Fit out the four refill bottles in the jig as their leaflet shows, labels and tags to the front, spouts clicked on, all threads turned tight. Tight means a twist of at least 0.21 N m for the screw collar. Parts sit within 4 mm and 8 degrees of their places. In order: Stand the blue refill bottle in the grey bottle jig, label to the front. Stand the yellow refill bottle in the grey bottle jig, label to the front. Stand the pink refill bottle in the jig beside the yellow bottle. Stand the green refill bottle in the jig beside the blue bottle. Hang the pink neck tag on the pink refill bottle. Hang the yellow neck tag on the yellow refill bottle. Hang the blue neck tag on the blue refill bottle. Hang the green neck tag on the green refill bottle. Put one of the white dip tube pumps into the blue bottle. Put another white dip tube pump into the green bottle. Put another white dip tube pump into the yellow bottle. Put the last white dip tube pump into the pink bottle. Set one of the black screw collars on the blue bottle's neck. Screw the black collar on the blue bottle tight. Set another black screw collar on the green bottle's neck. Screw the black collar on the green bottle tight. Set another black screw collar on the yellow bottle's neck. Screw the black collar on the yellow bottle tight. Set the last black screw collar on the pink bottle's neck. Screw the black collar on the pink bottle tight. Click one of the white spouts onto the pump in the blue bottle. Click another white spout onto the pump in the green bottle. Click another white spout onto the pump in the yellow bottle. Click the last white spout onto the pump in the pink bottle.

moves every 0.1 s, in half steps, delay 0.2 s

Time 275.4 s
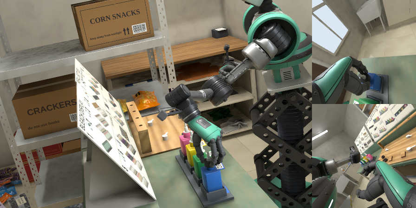C520 R568631666546501411411500454051t515514624i524580626m506580625r490540566l479539560e651647722 L512644502497600499430499571025t515475624i524437625m507434625r490457556l478458551e535621591

L503498497498606501500t501477493i498510497m499512496
L502500495498608501500t502474492i498512496m499513495
L502500495497610499500t502471491i498513496m499515494
L502500495497610499500t502470490i498514496
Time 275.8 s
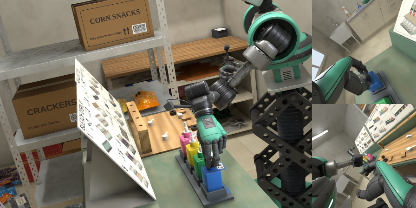C520 R568631666546501411411500454051t515514624i524580626m506580625r490540566l479539560e651647722 L512645501495600501488498599024t516475624i524437625m506434625r490457556l478458551e539629598

L500502496500610500500
L500504496502610499500i497514495m500516493
L499506498502610499500
L500506500503612501500
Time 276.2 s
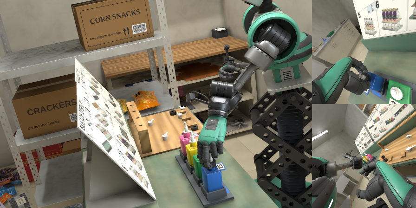C520 R568631666546501411411500454051t515514624i524580626m506580625r490540566l479539560e651647722 L512644501497600503568499574023t516474624i524437626m505435625r490457556l478458551e544633589

L501506502504612500500
L500506500504610500500e523468411
L500504500503592501500
L497502499501574502500e555490422
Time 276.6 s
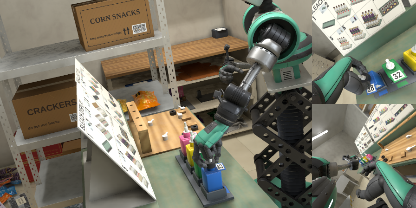C520 R568631666546501411411500454051t515514624i524580626m506580625r490540566l479539560e651647722 L512644501500600505600499506024t516475624i523437625m506435625r490457556l478458551e549629571

L498502501503564501500t500470489i498513496m500514494e587504416
L501504502502568499500e596486406
L500504504502586499500e582446403
L500504504502594499500e556414409
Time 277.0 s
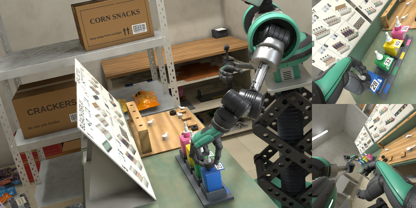C520 R568631666546501411411500454051t515514624i524580626m506580625r490540566l479539560e651648722 L512644501501600504593500463024t516475624i523437625m506435625r490457556l478458551e558628560

L506504504504580499500e529414433
L507504502504554500500
L506502500504526500500e502464482
L504502499502508499500t500471489i498514495
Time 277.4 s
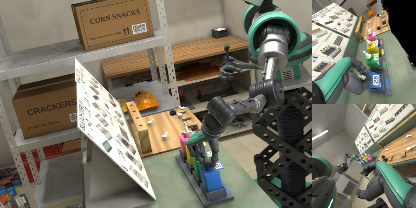C520 R568631666546501411411500454051t515514624i524580626m506580625r490540566l479539560e651647722 L512644502503600503558500419024t516474624i523437626m506434625r490457556l478458551e570615543

hold
hold
L501502497500502500500t500475492i498511496m500514495
L501502497500504500500t500489498i499505499m500506498
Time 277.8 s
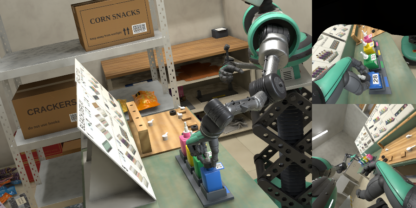C520 R568631666546501411411500454051t515514624i524580626m506580625r490540566l479539560e651648722 L513644502503600503552501415023t514474624i524437625m506434625r490457556l478458551e571610541

L501500497500506500500t501500500i500499500m499500500
L502502499t501501500i500499500m500499500
L501502502500482500500t501501500i500498500m500498500e526516496
L501502504500456500500t500501500i500498500m500498500e553542498
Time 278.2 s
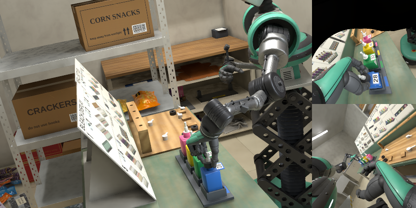C520 R568631666546501411411500454051t515514624i524580626m506580625r490540566l479539560e651648722 L513644502503600503550502413027t515476624i524436626m506433626r490457556l478458551e570609541

L501502504499426498500t500504500i500495500m500496500e571568511
L501500504498404501500t500508500i500488500m500491500r500502504l500501501
L501498502498390501500t500506500m500493500r500501504l501502505
L501498502498386501500i500493500r500502507l500502504
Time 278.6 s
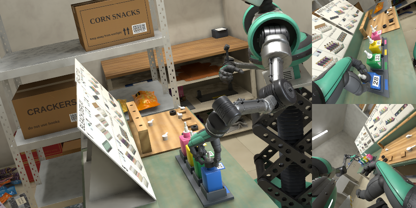C520 R568631666546501411411500454051t515514624i524580626m506580625r490540566l479539560e651647722 L513645502503600504577500436033t515479624i524432626m506429626r490457556l478458551e578617541

L498498501497388499500l501502506
L496498501497388499500r500501505l500501504
L496498501497388499500r500500502l500500504
L494500500497388499500r500500502l500500502
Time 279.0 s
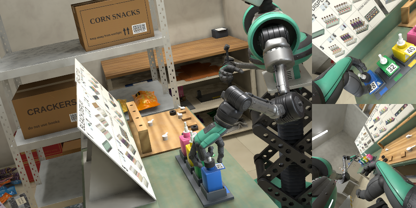C520 R568631666546501411411500454051t515514624i524580626m506580625r490540566l479539560e651648722 L513645502501600503600498510045t515484624i524423626m506423626r490460563l479461557e588634551

L493500498497390499500
L495498498497390499500
L497498497497388499500e443504520
L497498497497388497500
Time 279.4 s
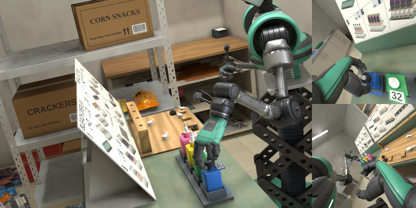C520 R568631666546501411411500454051t515514624i524580626m506580625r490540566l479539560e651648722 L512645502500600503564498577046t515484624i524423626m506423626r490460566l478461559e589641558

L497498497499388496500
L499496496499390496500
L500498496499400496500e409468514
L502498495500412496500e391470545
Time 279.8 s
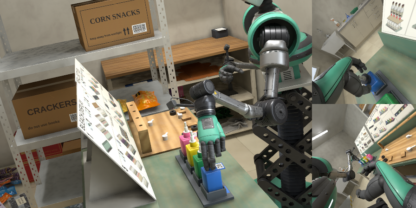C520 R568631666546501411411500454051t515514624i524580626m506580625r490540566l479539560e651647722 L512645501499600501491499600046t515484624i524423626m506423626r490460566l478461559e577640562

L501498497501422497500e383466563
L501498504501432497500e398458558
L501496504501446497500e427456538
L501496502501470497500
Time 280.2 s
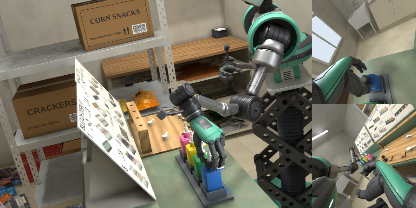C520 R568631666546501411411500454051t515514624i524580626m506580625r490540566l479539560e651648722 L512644500500600501436499576046t515484624i524423626m506423626r490460566l478461559e557634569

hold
L501500502499498498500
hold
hold
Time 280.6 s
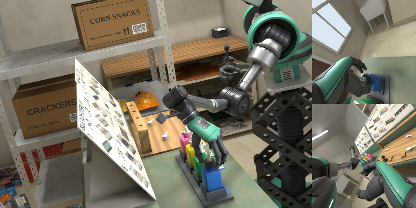C520 R568631666546501411411500454051t515514624i524580626m506580625r490540566l479539560e651648722 L513644501501600501422500563046t515484624i524423626m506423626r490460566l478461559e547629574

hold
hold
L497500503502498499500t500496500i500505500m500505500e491494506
L494502507503496501500t500495500i500506500m500506500e487490511
L494502507503496501500t500495500i500506500e485492512
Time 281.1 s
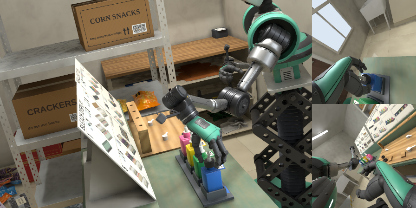C520 R568631666546501411411500454051t515514624i524580626m506580625r490540566l479539560e651648722 L512644501501600501422500563046t515484624i524423626m506423626r490460566l478461559e547629574

L499500503t500496500i500506500m500506500e489494511
Lt500496500i500506500m500506500
Lt500496500i500506500m500506500
Lt500499500i500506500m500501500
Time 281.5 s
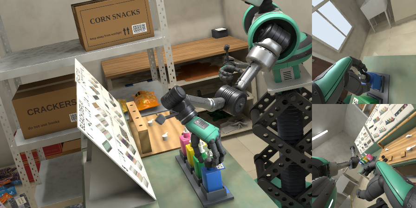C520 R568631666546501411411500454051t515514624i524580626m506580625r490540566l479539560e651648722 L512645502501600503421499561034t515479624i524430626m506430626r490460566l478461559e545627576

Lt500501500i500506500
Li500506500
Lt501493499i499503499m500504499e493498509
L500502500t502481496i498507498m500509497r500500498l501499498
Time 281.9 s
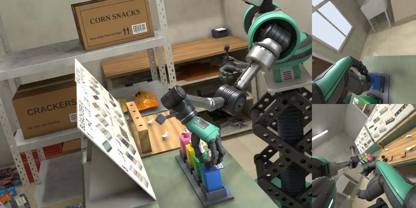C520 R568631666546501411411500454051t515514624i524580626m506580625r490540566l479539560e651647722 L512644502501600503421499561028t515478625i524437626m506432626r490460566l478461559e544627576

Lt502479495i498507497r500500497e490496513
Lt502479495i498509497m500510496l501500497
L500502500500504500500t502479494i499510496m499511495r500500497l500500498
L503502501499520498500r500500497l500500498
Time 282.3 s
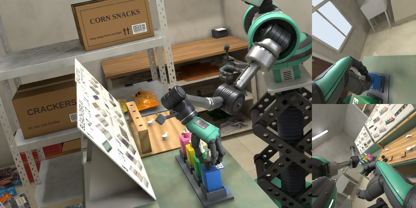C520 R568631666546501411411500454051t515514624i524580626m506580625r490540566l479539560e651648722 L512645502501600503421499561025t515476624i524438626m506434626r490460564l479460558e543627578

L503500501500544500500l500500498
L503500501500572500500t501479494m500511496r500500497l501499498
L504500499498594501500t500476493i498512496m500512496l500499498
L504500499498606501500t500478493i498511496m500511496r500499497l500499498
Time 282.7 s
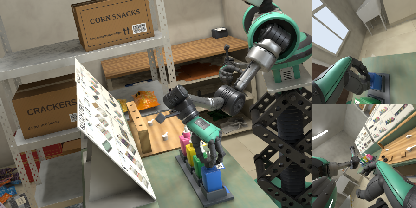C520 R568631666546501411411500454051t515514624i524580626m506580625r490540566l479539560e651648722 L512645502501600503435498576024t516475624i524438625m505434625r490460561l479460555e547632581

L504500499498610501500t500475492i497512496m500513495l500500498
L505500496497610499500t500472490i497514495m500514494r500499498l500499498
L502500495497608499500t500471490
L502502495500608500500r499499499
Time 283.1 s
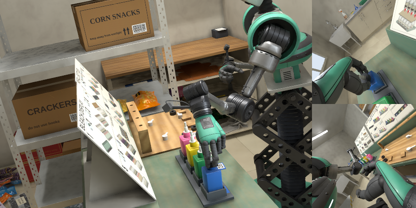C520 R568631666546501411411500454051t515514624i524580626m506580625r490540566l479539560e651648722 L512645502501600502493498600024t516475624i524438625m506434625r490459558l479459553e555641583

L502504495500610500500m499515494
L503504497502610499500
L501506497502610499500r500498499
L501506497503610501500
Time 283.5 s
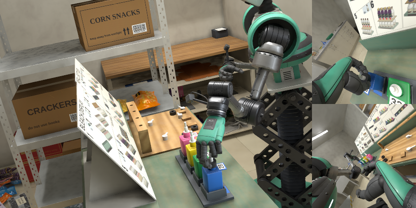C520 R568631666546501411411500454051t515514624i524580626m506580625r490540566l479539560e651648722 L513645501501600500571499571023t516475624i524438625m506434625r490458557l478458551e564643576

L500506500503612501500
L500506500503612501500
L499506498503612501500e517438418
L499504498503612501500e534424407
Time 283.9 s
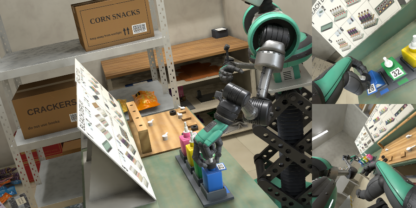C520 R568631666546501411411500454051t515514624i524580626m506580625r490540566l479539560e651648722 L513645502501600499599499511023t516475624i524438625m506434625r490457556l478458551e567639565

L500504500502606499500e542410406
L502506499502588499500e530412424
L504506500502564499500t499471490e512428450
L504504500503536501500
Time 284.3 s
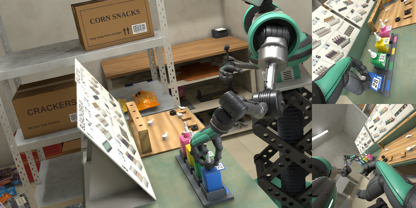C520 R568631666546501411411500454051t515514624i524580626m506580625r490540566l479539560e651647722 L512645502499600499574500433023t516475624i524438625m505434625r490457556l478458551e575620544

hold
L501504497502502499500
hold
hold
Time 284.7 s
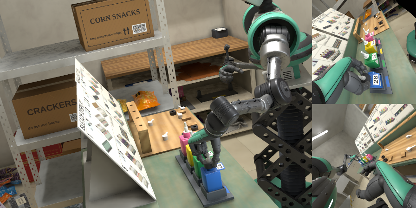C520 R568631666546501411411500454051t515514624i524580626m506580625r490540566l479539560e651647722 L513645502498600500557501418023t515475624i524438625m505434625r490457556l478458551e575615542

L501504497499502498500t499485496i499507498m500508497
L501504497499504498500t501500500i500501500m500501500e506490493
L501504497502504499500t500501500i500499500m500499500e507486491
L501504497502500499500t500501500i500498500m500498500e510490492
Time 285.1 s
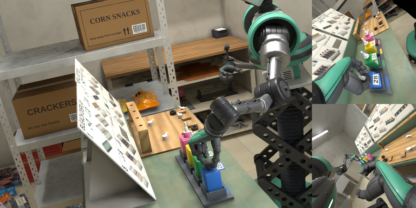C520 R568631666546501411411500454051t515514624i524580626m506580625r490540566l479539560e651647722 L513645502498600500556501417024t515475624i524438625m505434626r490457556l478458551e575614541

L502504499499482498500t499501500i500498500m500498500e526510496
L501502504499458498500t499502500i500497500m500497500
L502500506500426500500t499507500i500488500m500492500r500502503l500501501
L500498504500404500500t500507500i499487500m500492500r500501503l501502505
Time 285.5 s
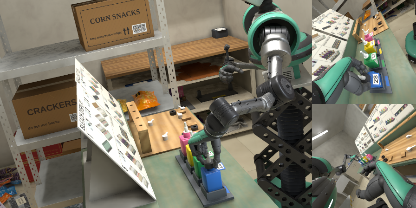C520 R568631666546501411411500454051t515514624i524580626m506580625r490540566l479539560e651647722 L513645502499600500561500421029t515478624i525435626m505431626r490457556l478458551e580616540

L499500503500392500500t500504500i499491500m501494500r500502506l500501504
L497500503500390500500r500501503l500501503
L496500501499390498500r500500502l500500502
L496498501497390499500r500500502
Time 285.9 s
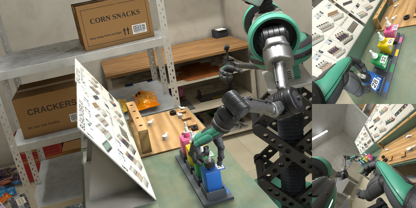C520 R568631666546501411411500454051t515514624i524580626m506580625r490540566l479539560e651647722 L513645502500600500594500466045t515484624i524423626m506424626r490458560l478460555e587629547

L496498500498390501500l501500502
L494498500498390501500r500500502
L493498498500392500500r500500502l500500502
L495500498499392498500r500500502
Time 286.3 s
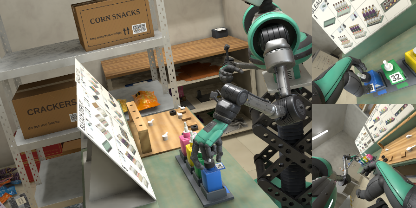C520 R568631666546501411411500454051t515514624i524580626m506580625r490540566l479539560e651647722 L513646502502600500591499542046t515484624i524423626m506423626r490459563l478460557e591639556

L497500497499390498500
L498498494499390498500r500501501
L498496494497390499500r500501501l501501501
L498498494497390499500
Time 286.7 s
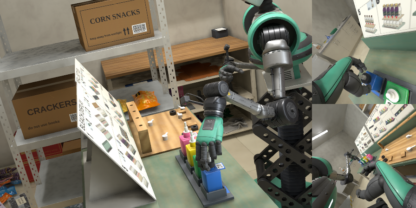C520 R568631666546501411411500454051t515514624i524580626m506580625r490540566l479539560e651647722 L512646502502600501537498593045t515484624i524423626m506423626r490459565l478460559e584641560

L502498495497398499500e400474529
L504498494499406498500e380472560
L503498501501418497500e379464569
L501498504501432497500e401454554
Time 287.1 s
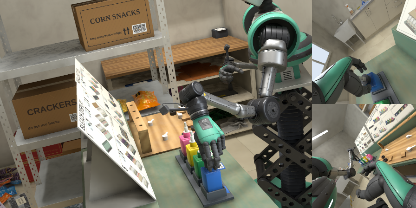C520 R568631666546501411411500454051t515514624i524580626m506580625r490540566l479539560e651647722 L512645500500600500456500590045t515484624i524423626m506423626r490460566l479461560e561636566

L501498504499452498500e437462531
hold
hold
hold
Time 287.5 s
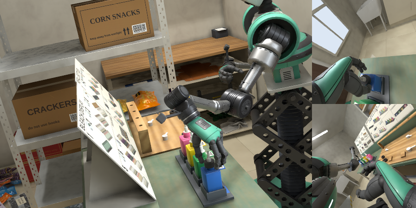C520 R568631666546501411411500454051t515514624i524580626m506580625r490540566l479539560e651647722 L512645501500600501424500565046t515484624i524423626m506423626r490460566l479461560e548630573

L498500507504498499500t500495500i500505500m500506500e490494506
L496502510504494499500e484490513
L495502509t500495500i500506500m500506500e484490513
L497500503t500496500i500506500m500506500e489494511
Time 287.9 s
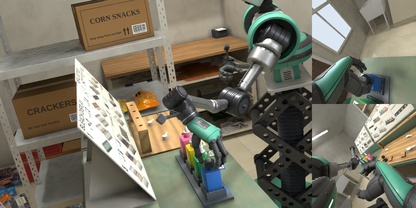C520 R568631666546501411411500454051t515514624i524580626m506580625r490540566l479539560e651648722 L512645501501600502422500562041t515482624i524425626m506426626r490460566l479461560e546628575

Lt500496500i500506500m500506500
Lt500496500i500506500m500506500
Lt500495500i500506500m500501500
Lt500501500i500506500m500501499
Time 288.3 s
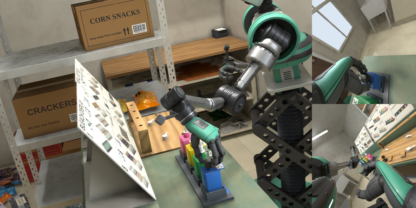C520 R568631666546501411411500454051t515514624i524580626m506580625r490540566l479539560e651648722 L512645502501600502421500561030t515477624i524432626m506432626r490460566l479461560e544627576

Lt500494499i500503499m500505498
L500502500t501484496i499507497m499510496r500500498l500499498e492496507
Lt502476493i498509496m499512496r500500497l501500497e490494513
Ll501500497
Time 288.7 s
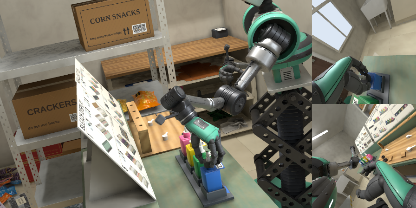C520 R568631666546501411411500454051t515514624i524580626m506580625r490540566l479539560e651648722 L512645502501600502421500561027t515477625i524437626m507434626r490460566l479461560e544627576

L500502500t502477493i498510497m500512496r500500497l501500497
L502502499500502500500t502479494r500500497
L503502501500520500500l500500498
L503500501500544500500t502476493i498511497m500514495r500500497l500500498
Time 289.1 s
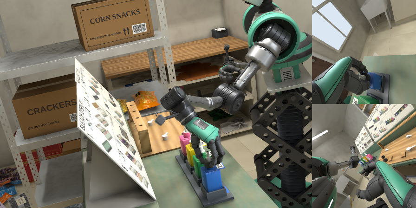C520 R568631666546501411411500454051t515514624i524580626m506580625r490540566l479539560e651647722 L512645502501600502421500561024t515474624i524437625m506434626r490460563l479461556e543627578

L503500501500574500500t501473491i498512496m499514494l500500498
L502500499500596500500t501470489i498514495m499515493r500499497l500499498
L504500499500608500500l500499498
L503500497500610500500m500515494
